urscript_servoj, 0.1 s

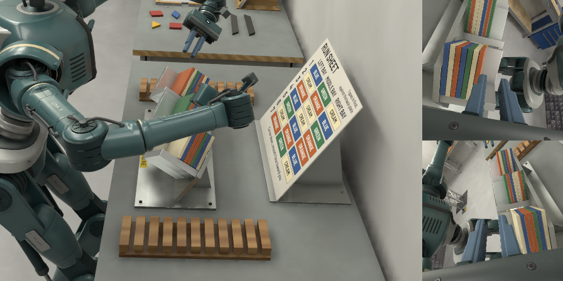R joints 95 61 -87 81 -23 92 -43, 444 -227 307, -29 86 -42, 82 0 -57, 18. L joints 103 61 -107 86 154 -89 127, 419 229 231, -37 -75 -54, -82 0 57, 18. Torso joints 381. Base. Camera 376 -1442 982, 6 84 -54, 100 -3 7
servoj([1.6619, 1.0609, -1.5169, 1.4090, -0.4064, 1.6005, -0.7535]) # right
rq_move(213) # right
servoj([1.8034, 1.0567, -1.8754, 1.4995, 2.6891, -1.5543, 2.2171]) # left
rq_move(212) # left
set_torso([0.381])
set_base([0.000, 0.000, 0.0000])

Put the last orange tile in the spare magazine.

servoj([1.6630, 1.0598, -1.5166, 1.4077, -0.4062, 1.6014, -0.7520]) # right
servoj([1.7730, 1.0758, -1.7466, 1.4519, 2.7461, -1.5836, 2.2826]) # left
